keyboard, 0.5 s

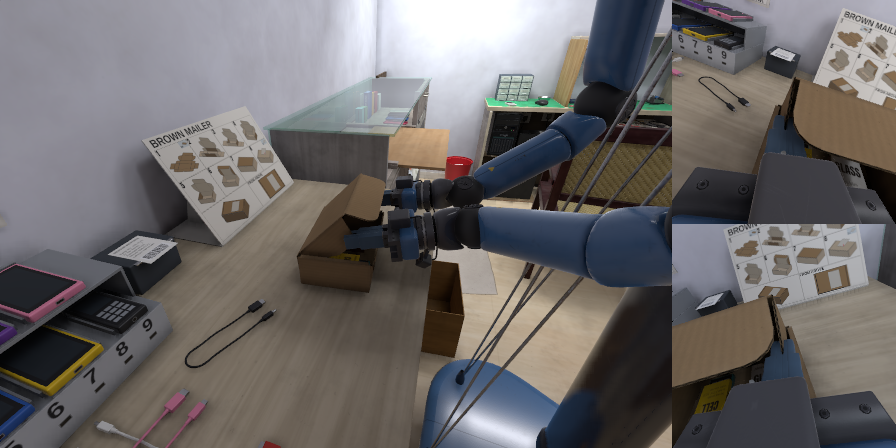R 63 338 688, -94 18 30, 32 8 94, 2. L 18 333 503, -97 18 14, 12 -10 99, 2. Base. Camera 1266, -2 51 86, 100 3 0

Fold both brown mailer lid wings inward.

R> a2 f3 j2 x2 L> a1 f4 i1 j2 x2
